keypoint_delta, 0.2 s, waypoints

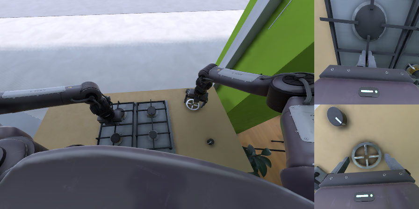R 258 646 408, 0 100 0, 94 0 -34, 108. L -245 612 240, 0 100 0, 100 0 9, 6. Base. Head 10 58. Camera 1533, 0 85 52, 100 0 0

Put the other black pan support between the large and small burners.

R500512500500500499500500500 L499506499495499500506499501 B500500500 E500500
